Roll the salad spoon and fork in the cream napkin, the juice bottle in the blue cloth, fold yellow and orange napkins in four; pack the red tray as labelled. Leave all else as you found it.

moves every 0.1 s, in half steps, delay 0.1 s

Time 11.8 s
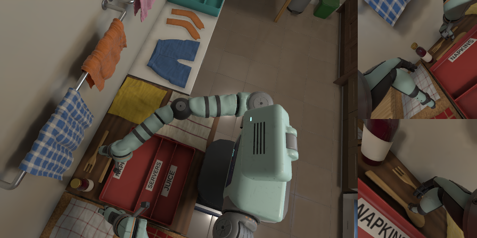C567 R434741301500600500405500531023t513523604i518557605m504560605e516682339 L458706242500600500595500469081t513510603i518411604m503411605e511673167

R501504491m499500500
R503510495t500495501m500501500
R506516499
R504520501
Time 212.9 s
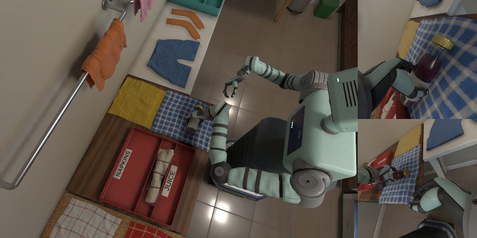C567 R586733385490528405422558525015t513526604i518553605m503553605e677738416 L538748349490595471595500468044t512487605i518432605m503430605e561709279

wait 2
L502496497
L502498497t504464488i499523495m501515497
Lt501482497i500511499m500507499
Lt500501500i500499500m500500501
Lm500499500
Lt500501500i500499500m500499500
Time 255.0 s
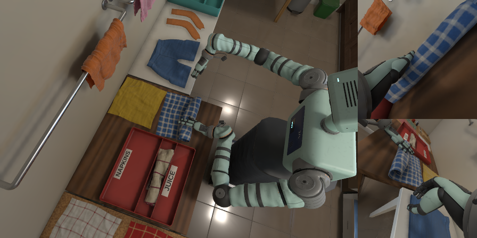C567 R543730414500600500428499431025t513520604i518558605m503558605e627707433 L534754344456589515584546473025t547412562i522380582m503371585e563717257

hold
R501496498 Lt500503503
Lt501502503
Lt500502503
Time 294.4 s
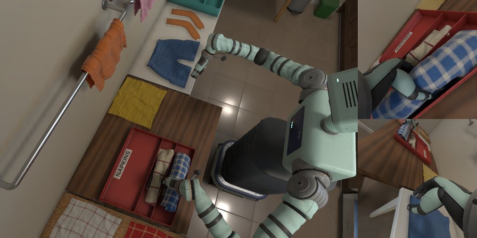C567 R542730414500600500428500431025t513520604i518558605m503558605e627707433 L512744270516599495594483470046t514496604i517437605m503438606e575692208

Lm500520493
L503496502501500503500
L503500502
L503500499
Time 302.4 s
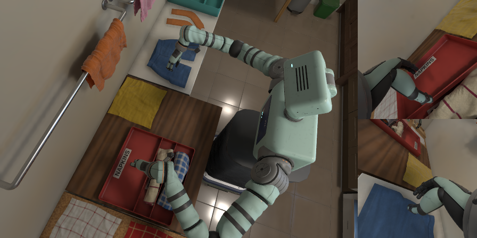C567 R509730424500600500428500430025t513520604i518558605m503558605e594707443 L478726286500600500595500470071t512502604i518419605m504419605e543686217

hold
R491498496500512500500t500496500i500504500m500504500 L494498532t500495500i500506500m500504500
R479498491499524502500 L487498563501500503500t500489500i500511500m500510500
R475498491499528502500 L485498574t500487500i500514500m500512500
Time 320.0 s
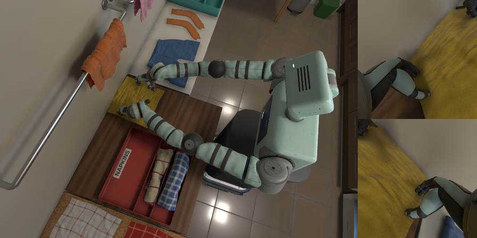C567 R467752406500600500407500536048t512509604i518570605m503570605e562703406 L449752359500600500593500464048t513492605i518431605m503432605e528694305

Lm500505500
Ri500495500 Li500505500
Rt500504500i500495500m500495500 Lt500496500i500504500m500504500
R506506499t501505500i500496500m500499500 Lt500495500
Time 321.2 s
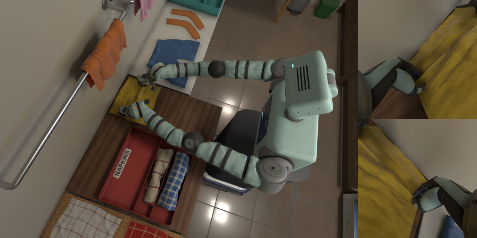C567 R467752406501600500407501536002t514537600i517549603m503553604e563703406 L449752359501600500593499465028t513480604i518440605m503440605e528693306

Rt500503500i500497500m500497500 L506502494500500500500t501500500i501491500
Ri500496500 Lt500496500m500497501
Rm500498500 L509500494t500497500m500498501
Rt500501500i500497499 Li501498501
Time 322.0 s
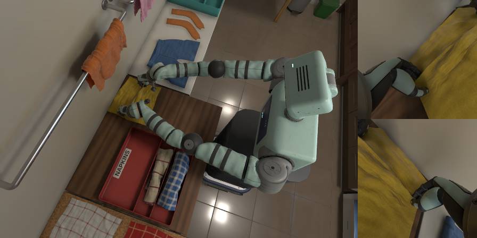C567 R467752406501600500407501536001t513534602i517548604m503549604e563703406 L449752359501600500593499464036t513484605i518434606m504436605e528694305

R504502501t501513495i500491496m500495498 Lt500495500i500505500m500505500
Rt503526487i499483492m501490496 Li500504500
Rt504529482i499480489m501489495 Lt500496500m500505500
R504502498 L506502494t500496500i500505500m500505500
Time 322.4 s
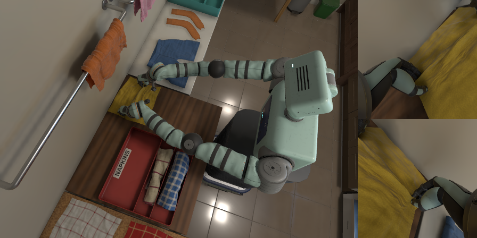C567 R467752406501600500407501536000t513536602i518546604m504546603e563703406 L449752359501600500593499464028t513480605i518439605m504441605e528694305

R504504498t505528482i498480489 Lt500496500i500505500m500505500
Rt505528482 L508504496t500495500i500505500m500505500
Ri499479489 Lt500495500i500505500m500505500
Rt505529482m499490495 Lt500495500i500505500m500505500
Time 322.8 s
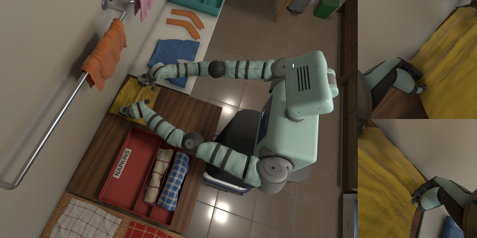C567 R467752406501600499407501536000t513537602i518547604m505546603e562703406 L449752359501600500593499465019t513477605i518444605m504446605e528693306

Lt500495500i500505500m500505500
Ri499478489 Lt500494500i500505500m500505500
Rm502491496 Lt500494500i500505500m500505500
Lt500494499i500505500m500505500
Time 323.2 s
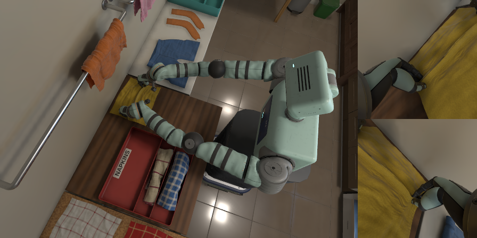C567 R467752405500600499407501536000t512537602i517547604m501544603e562703405 L449752359501600500593499465010t513473605i518449605m504451605e528693306

Rt506530482i499478488 Lt500493499i500506500m500505500
Rm502491495 L504502498t500493500i500506500m500505500
Li500506499m500505500
Ri498477488 L505504496t500497499i500507498m500506499
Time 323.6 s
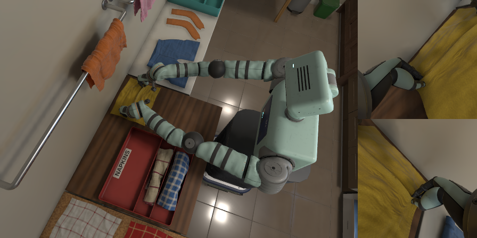C567 R467752406500600499407501536000t512537602i518546604m502544604e562703405 L449751359501600500593499464000t513468606i518455606m504457606e528693306

Rt506530481 Lt500488496i499509497m500504498
Lt502473488i498518492m501509495
Rm503490495 Lt505461478i497525486m501512492
Lt506458475i497528484m501514491
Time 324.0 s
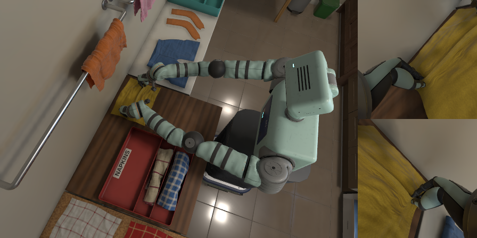C567 R467752406500600499407501536000t513537603i518546605m502544603e562703406 L449751359501600500593499464000t513469606i518456606m505458606e528693307

R504504498t505531481
hold
hold
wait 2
L506506494
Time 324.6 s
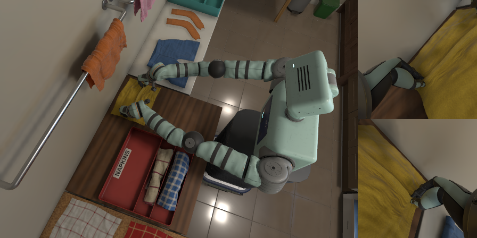C567 R467752406501600499407501536000t514536603i519546605m507545604e562703406 L449751359501600500593499464000t513468606i518456606m503458606e528693307

hold
R503506499
hold
hold
R503504499
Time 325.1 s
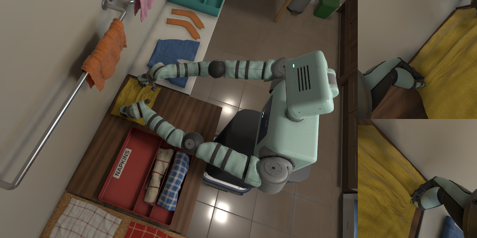C567 R467752406501600499407501536000t514536603i519546605m507545604e562703405 L449751359501600500593499465000t513468606i518456606m503458606e528693306

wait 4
R506494499502500501500 L505496496500500500500
R506484499 L506486494501500503500
R506474499501500503500 L506476494
R509468497502500504500 L509468494502500504500
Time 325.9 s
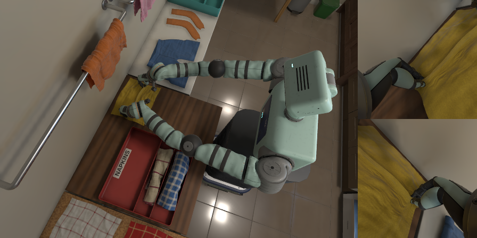C567 R467751406500600500407500536000t514536603i519546605m507545604e563704407 L449751359500600500594500465000t513468606i518456606m503458606e527695302

R512466496502500504500t504531480 L513468494502500504500
R511468498502498504500 L512468496499502504500
R511470498501498506500 L512468496501500506500
R515468495503500507500 L516468494503500507500
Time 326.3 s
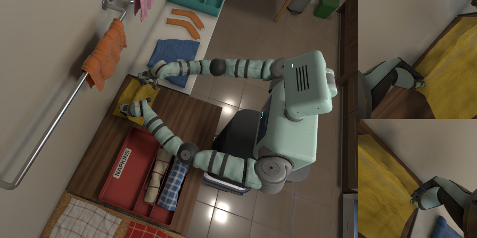C567 R468744405497600502407497536000t514536603i519546605m507545604e565705410 L450744358497600501593503464000t513468606i518456606m503458606e524696295

R522466493504500508500 L522468493503500509500
R524464492503500509500 L527464489503500509500
R528466490503500509500 L532464488504500508500
R530466491503498509500 L532468488503498509500
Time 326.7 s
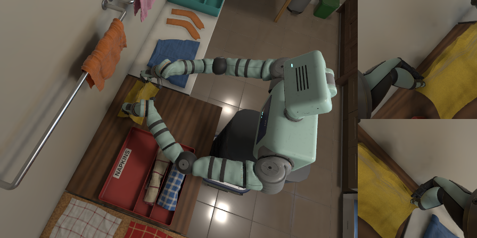C567 R472737404491599504407490535000t514536603i519546605m507545604e569708415 L454737357490599503593510465000t513468606i518456606m503458606e523698286

R530470491503498509500 L531470489503498509500
R531476489503500509500 L533474490503500509500
R534476489505500511500 L535476490505500511500e499506468
R535476490504498512500 L535478487505500511500
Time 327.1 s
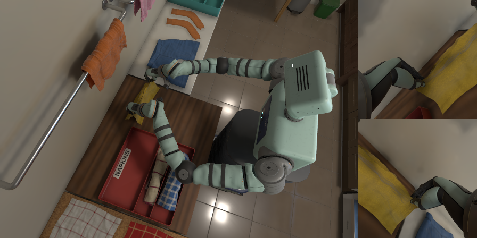C567 R478731402483598507408482534000t514536603i519546605m507545604e574713419 L460731355482598506592519466000t513468606i518456606m503458606e523701277

R537480488504498512500e524514518 L538480486504500512500
R537482488504500512500 L539482488504498512500
R538486486504500512500 L539486488504498512500
R538492489505500511500 L539490488504500512500
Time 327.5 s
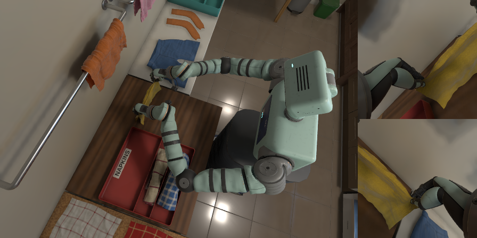C567 R485727400473596510410472533000t514536603i519545605m507544604e579717422 L468727352473596510590529467000t513468606i518456606m503458606e524704270

R537498488505498511500 L537496488503500509500
R535502487503498509500 L534502489503500509500
R534504489503500509500 L535506490503500509500
R534508489503500509500 L537510488503498509500
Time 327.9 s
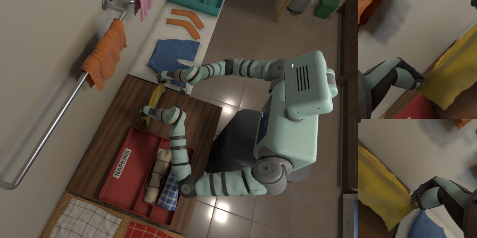C567 R493726397465593513412463531000t514536603i519545605m507544604e586722424 L476726350465593513587537469000t513468606i518456606m503458606e526708264

R534512489503500509500 L535512487502498511500
R533514490503500509500e528516511 L534514489502500511500e514518483
R532514492503498509500 L533514490503500509500e513516484
R530514491503498509500 L530514491503498509500
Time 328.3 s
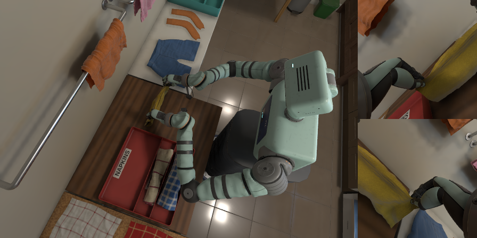C567 R500729395458590515415456530000t514536603i519545605m507544604e592727426 L483729347457589515584545470000t513468606i518456606m503458606e530714260

R527514492503500509500 L527516492502498508500
R524516492503500507500 L525516490503500507500
R524518492503500507500 L525518490503500507500
R524520492503500507500 L524520492503500507500
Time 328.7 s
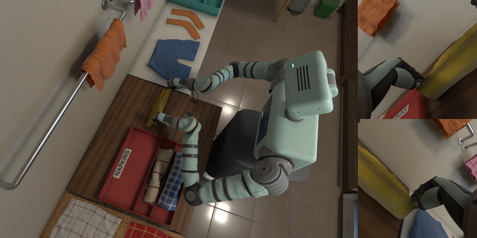C567 R505732393453586517418450528000t514536603i519545605m507544604e599730427 L488732346452586516582550472000t513468606i518456606m503458606e534718257

R523520494503498507500 L524520492503500507500
R522520493502498508500 L523520491502498508500
R519520493502500508500 L522522493502498508500e512512493
R520520494503500507500 L520520494503500507500
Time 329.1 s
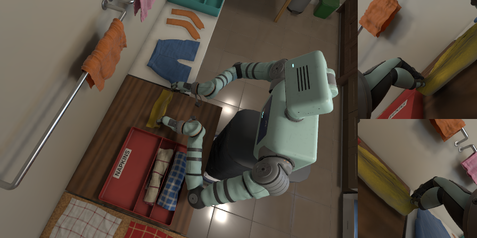C567 R510738392447583518421444526000t514536603i519545605m507544604e605733427 L494738344447583518579556473000t513468606i518456606m503458606e538723255

R518518495501500506500 L519518493501500506500
R518518495502498504500 L519516493501500506500
R518516495502498504500e513500506 L518516495
R515518495501500506500e511502505 L517518497502498504500
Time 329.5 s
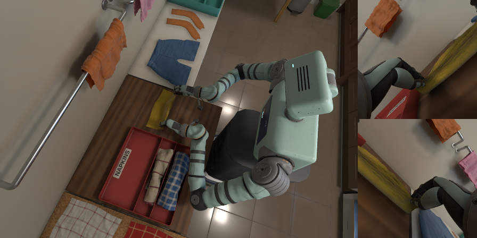C567 R514742390444580519424441525000t514536603i519545605m507544604e610735427 L498742342443580519576560474000t513468606i518456606m503458606e541725253

R512518496501500506500 L515518495502498504500
R515516495502500504500 L514518493501500506500
R515516495502500504500 L513516494501500506500
R512514496502498504500 L512514496
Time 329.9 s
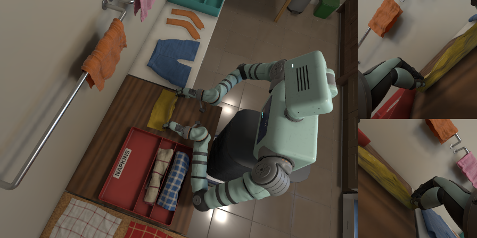C567 R517747390441578520426438524000t514536603i519545605m507544604e613736428 L501747342440578520574563476000t513468606i518456606m503458606e543728252

R507508497 L508508498501500503500
hold
hold
hold
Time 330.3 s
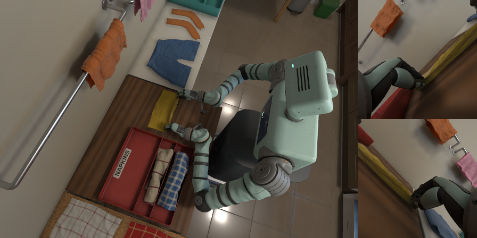C567 R518749389439577520427436523000t514536603i519545605m507544604e615737428 L502749341439577520573564476000t513468606i518456606m503458606e545730252

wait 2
R502496501 L498498499
L497500501
R500498500
R500498500
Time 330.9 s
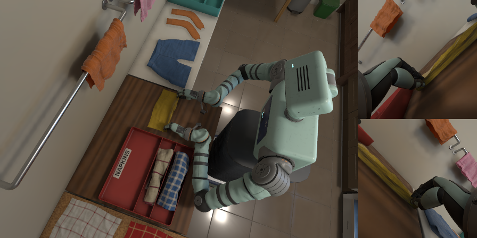C567 R518749389439577520426436523000t514536603i519545605m507544604e615736428 L502749341439577520573564476000t513468606i518456606m503458606e545729252

hold
hold
R506496499499500502500 L507498497
R512496496501502503500 L512496496
R518498495501502503500 L516496494501498503500
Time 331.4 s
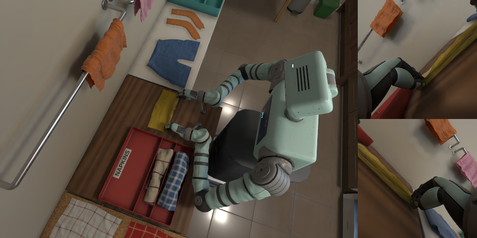C567 R518749389439577520427436523000t514536603i519545605m507544604e615737428 L502749341439577520573564476000t513468606i518456606m503458606e545730252

R518498495501500503500 L517498492e505500496
R518496495501500503500 L516498494501500503500e502498494
R516498494501500503500 L515496495
R515498495501500503500 L516496494502500501500
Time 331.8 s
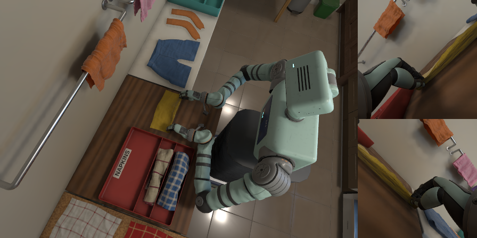C567 R522749388438575520428434524000t514536603i519545605m507544604e618738427 L506749340437575520572566477000t513468606i518456606m503458606e547730251

R515496495501500503500 L516496494502500504500
R512498496501500503500 L512498496
hold
L501496498
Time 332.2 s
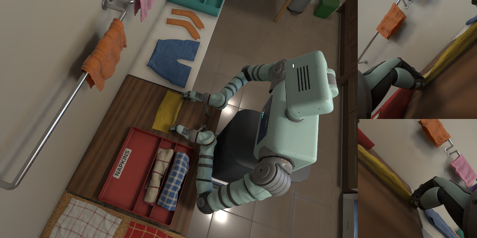C567 R524749387436574521429433523000t514536603i519545605m507544604e621738427 L508749339436574521571567477000t513468606i518456606m503458606e548732250

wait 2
R503496499t504530481i497479488 Lt505460476i497527485m502513492
Rt502518490i498488493m497496497 Lt503474487i498515492m501504496
Rt500498499i499503499m497507500 Lt501497496i500497498m501491499
Rt499486501i499512500m497513501 Lt500511499i499486500m501485500
Rt500483502i499513501m498514502 Lt499513499i499484500m501485500
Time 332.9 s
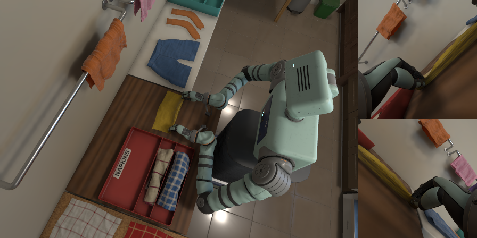C567 R524749387436574521430433523000t513536603i519546604m505546603e621738427 L508749339436574521571567477000t514467605i519456606m503455605e548732250

Rm499509502 Lt499514501i499487500m500489500
Rt500493501i500504501 Lt499506501i500495500m500496500
Rt500498500 Li500500499
Rm500499500 Lt500501500i500501500m500501500
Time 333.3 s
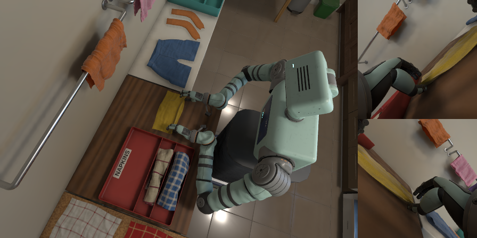C567 R524749387436574521430433523025t513521604i518559605m503559606e621738427 L508749339436574521571567477025t513479604i518441605m504441605e548732250

hold
R501496498
R503494499 L503496499
Lt500502500
L503494499t500501500
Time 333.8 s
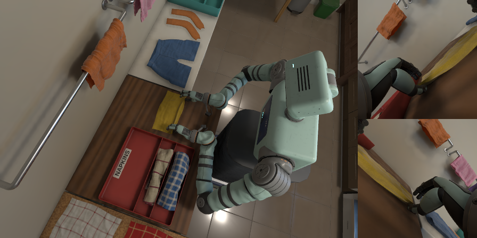C567 R525749387436574521429433523025t513520604i518558606m503558606e621738427 L508749339436574521571567477025t513479604i518442605m504442605e548732249

R503494499
L504494498t500499500
R504494498 L506494499
R509494497499500497500 L509494497499500497500
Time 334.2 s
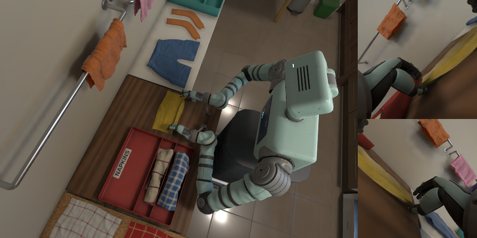C567 R525748387436574521430433523025t513520604i518558606m503558606e621738427 L509748339436574521571567477025t513480604i518442605m504442605e549732249

R515494495e502500501 L515492495499500494500
R522492493499500497500e506500502 L520492494
R522492493498500496500e508502498 L520492492499500497500
R512494496 L513494494
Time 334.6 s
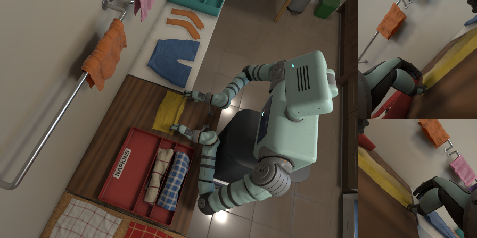C567 R528747386438576520428434523025t513520604i518558606m503558606e622739427 L511748338438576520572565477025t513479604i518442605m504442605e550733249

R504496498
hold
hold
R507486500498500489500 L505486496495500489500t500505500i500496500m500496500
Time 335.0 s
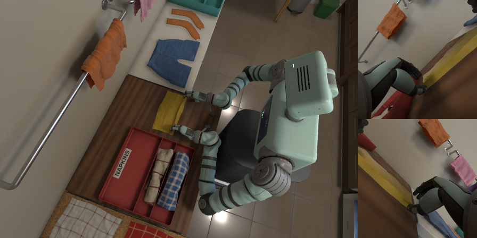C567 R529747386439576520427436524025t513520604i518558606m503558606e623739427 L513747337439577520573564477025t513479604i518442605m504442605e551733248

R512474503493500478500 L510474492493500478500t500510500i500491500m500491500e497498505
R514472504492500476500 L508472491492500476500i500491500m500491500e494500508
R512474508492500476500 L504472493492500476500e495500511
R507474512494494477500 L502474494493506478500
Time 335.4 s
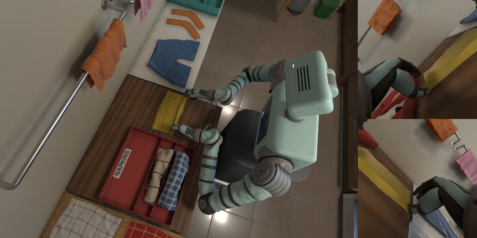C567 R532743386451586516418449527025t513520604i518558606m503558606e622739426 L515743336452586516582551474041t513487604i518434605m504434605e550733249

R505472515495486478500 L499474494492514483500
R505474518497484479500 L498476496492516483500
R504474519496484481500 L498476496492516483500
R506474523496484481500e484466539 L498476496491516485500
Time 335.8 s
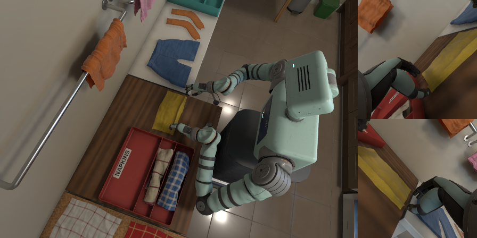C567 R533738390465593508409464520025t513520604i518558606m503558606e619737428 L514738335466593514585537462044t513489604i518432605m504432605e547730249

R507474526496482481500 L498476496491518485500
R506474528496482481500 L495476497494518484500
R507476526496484481500 L495480497494516484500
R506484516 L499486497
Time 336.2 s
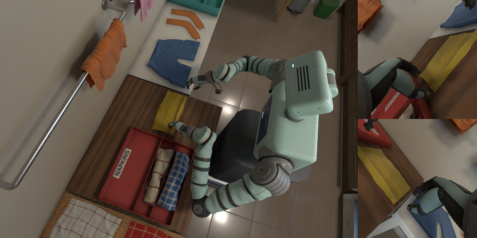C567 R534733396479598502403479508025t513520604i518558606m503558606e616728438 L514734334480597512583524449044t513489604i518432605m504432605e541723247

R502492504501498496500 L501492498499502497500
hold
R503498499500500500500
hold
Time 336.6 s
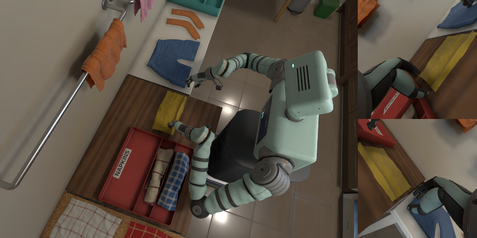C567 R535732397483598501402482505025t513520604i518558606m503558606e615725440 L514733334483598512582521447044t513489604i518432605m504432605e539721246

hold
R501496498 L497498512496514499500t500502500i500498500m500498500
L493498524494528498500
L491496528494530498500
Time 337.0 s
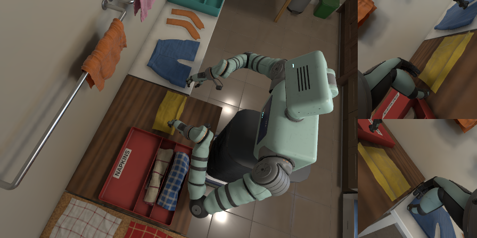C567 R535732397482598501402482505025t513520604i518558606m503558606e615725441 L513733336484598511578519441046t513490604i518432605m504431605e538720247

L491498528494530498500
L491498528492532497500
L493498529492532497500
L494498527494530498500
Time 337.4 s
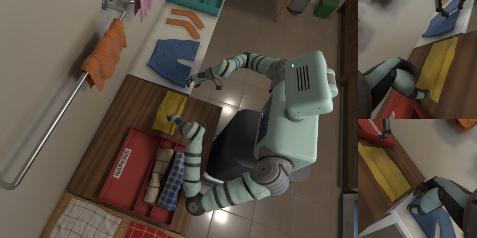C567 R535732397482598501402482505025t513520604i518558606m503558606e615725440 L511733342488599508562514423048t513491604i518431605m504430605e534715249

L494498527494530498500
L494498527494532498500
L495498526494532498500
L495500526492530497500
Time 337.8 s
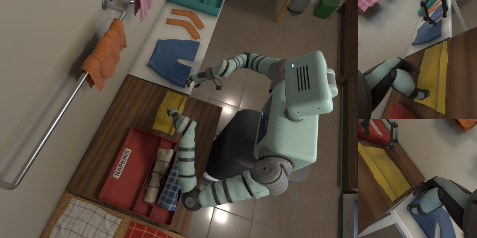C567 R535732397482598501402482505025t513520604i518558606m503558606e615725440 L509734349491599505541508409048t513491604i518431605m504430605e530711253

L495500526492530497500
L497502527494532498500
L496506528497532498500
L496510528498530496500
